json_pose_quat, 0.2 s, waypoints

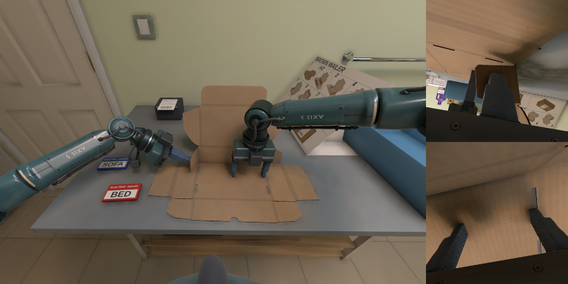R 472 -114 15, 1 0 -100, -2 -100 0, 84. L 502 82 44, 7 -79 -61, 100 8 1, 0. Base. Head 0 38. Camera 113 0 416, 79 0 -61, 0 -100 0
{"right": {"position": [0.472, -0.114, 0.015], "rotation": [0.001, 1.000, -0.010, 0.003], "gripper": 0.084}, "left": {"position": [0.502, 0.082, 0.044], "rotation": [0.328, 0.610, 0.656, -0.299], "gripper": 0.000}, "base": [0.000, 0.000, 0.000], "head": [0.000, 0.658]}

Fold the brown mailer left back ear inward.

{"right": {"position": [0.472, -0.114, 0.000], "rotation": [0.009, 1.000, -0.011, 0.002]}, "left": {"position": [0.497, 0.066, 0.043], "rotation": [0.325, 0.582, 0.703, -0.249]}}
